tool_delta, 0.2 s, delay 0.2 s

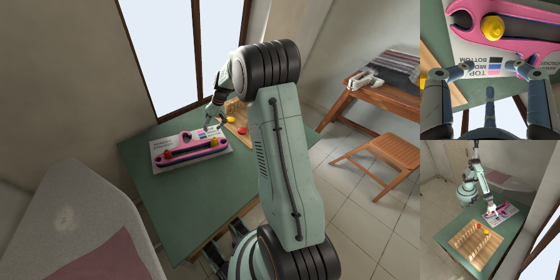R 4 560 590, -21 98 0, -98 -21 8, 63, tips 0 -40 147, 34 20 147, -34 20 147. Base. Camera 668, 0 75 66, 100 0 0

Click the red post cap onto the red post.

R469385491515499512501t500499500i500500500m500500500 B500500500
